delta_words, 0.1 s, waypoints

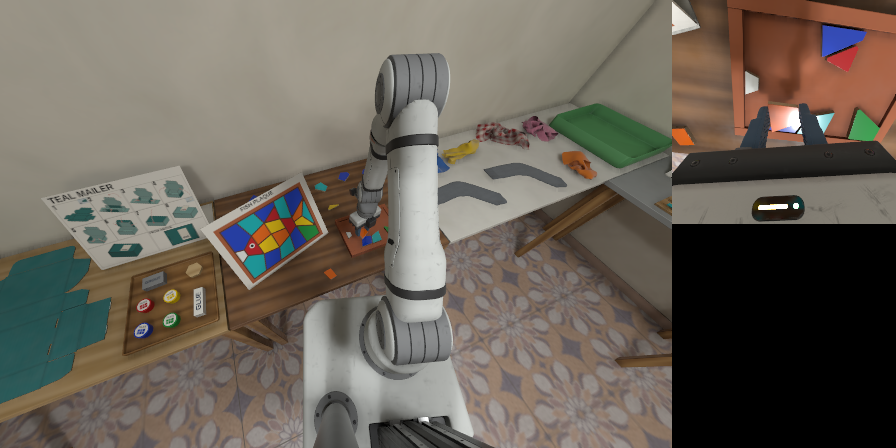R 105 753 482, -1 100 -1, 83 1 56, 35. Base. Camera 820, 0 83 56, 100 0 0

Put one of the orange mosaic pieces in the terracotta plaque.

R right 38 down 7 away 25 cw 8 tipright 1 close 3 B500500499
